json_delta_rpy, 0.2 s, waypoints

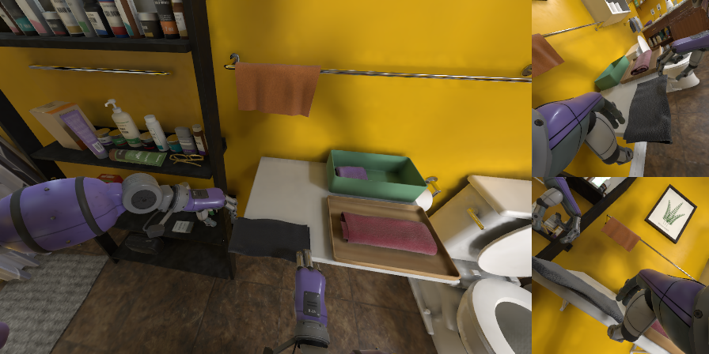R 357 -53 25, 71 1 -70, 70 0 71, 44, tips 15 17 124, 23 76 125, 6 76 125, -10 40 66. L 437 186 79, 10 -15 -98, -57 80 -18, 44, tips 15 -17 125, 24 -76 125, 6 -76 125, -10 -40 66. Base. Head 9 45. Camera 174 13 534, 70 11 -70, 16 -99 0

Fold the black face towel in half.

{"right": {"position": {"x": 0.3, "y": -0.2, "z": -0.2}, "rotation": {"roll": 0.0, "pitch": -0.2, "yaw": 0.0}, "thumb": {"thumb_x": -0.3, "thumb_y": 0.0, "thumb_z": -0.3}, "index": {"index_x": 0.0, "index_y": -0.2, "index_z": 0.0}, "middle": {"middle_x": -0.1, "middle_y": 0.4, "middle_z": -0.3}, "ring": {"ring_x": 0.0, "ring_y": 0.1, "ring_z": 0.4}}, "left": {"position": {"x": 5.0, "y": 0.7, "z": -3.0}, "rotation": {"roll": -1.4, "pitch": -0.8, "yaw": -8.8}, "thumb": {"thumb_x": 0.0, "thumb_y": -0.1, "thumb_z": 0.0}, "ring": {"ring_x": 0.0, "ring_y": 0.0, "ring_z": 0.1}}, "base": {"forward": 0.0, "left": -0.2, "turn_left": 0.0}, "head": {"pan": 0.1, "tilt": 0.0}}
